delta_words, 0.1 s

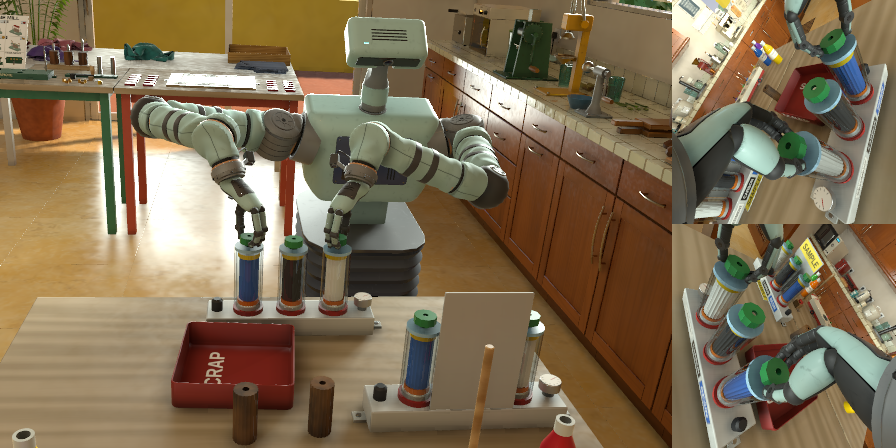R -131 523 1227, 0 100 0, 66 0 -75, 30, tips 12 15 105, 19 59 105, 5 57 105. L 39 525 1251, -1 100 0, 42 0 91, 30, tips 13 -16 105, 20 -60 106, 5 -59 105. Base. Camera 1518, 2 37 93, 100 -7 0

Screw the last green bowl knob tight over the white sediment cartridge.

R right 5 near 4 tipaway 0 open 4t502498500i500505500m500505500 L left 5 down 1 near 7 cw 1 open 5t500504500i500496500m500496500 B500500500
